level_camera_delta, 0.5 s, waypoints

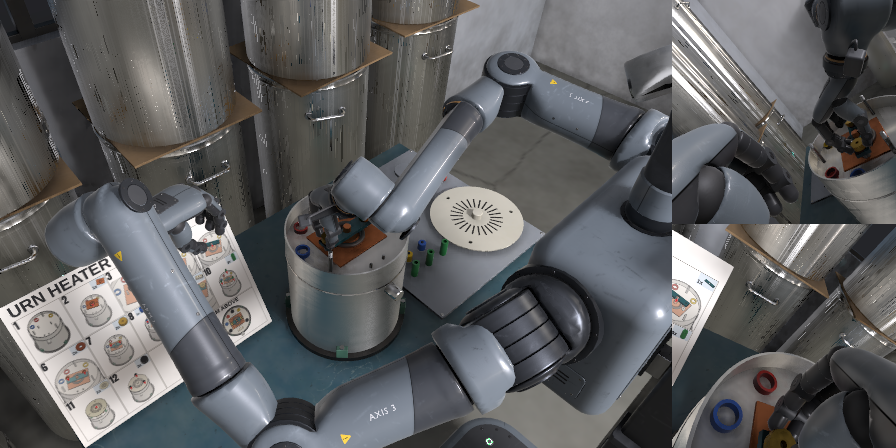R -16 728 706, 0 100 0, -37 0 93, 18, tips 17 27 123, 25 60 124, 6 62 125, -14 43 56. L -199 620 597, 18 94 30, -49 35 -80, 20, tips 17 -29 123, 25 -65 125, 6 -65 124, -14 -66 121. Base. Camera 991, 0 70 71, 100 0 0

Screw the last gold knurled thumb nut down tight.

R503501499500402499512t498494500i501511500m500509499r500498505 L502499501500500500501t500501500i500500500m500500500r500500500 B500500500
